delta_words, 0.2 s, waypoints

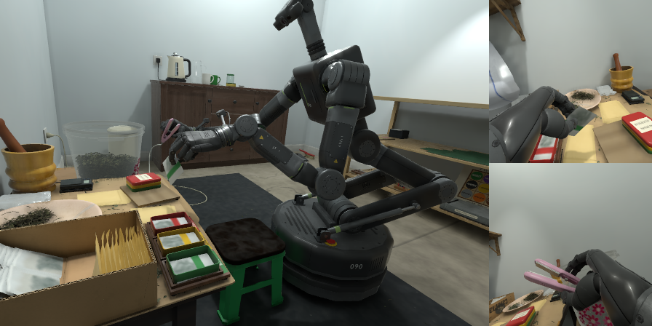R -327 219 1183, -18 19 -96, -79 -61 3, 35, tips 12 21 124, 24 71 125, 7 70 125, -10 41 61, -22 40 56. L -183 218 732, -62 79 5, 62 44 65, 0, tips 16 -40 123, 23 -56 125, 7 -54 125, -10 -41 59, -21 -41 54. Base. Camera 379, 2 28 96, 100 -8 0

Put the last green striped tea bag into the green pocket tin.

R up 1 close 15t501505499i499498500m500499500r500500500l500500500 L right 9 down 6 near 28 ccw 9 tipright 4 close 1t500498499i500501500m500501499r500500500l500500500 B500500500
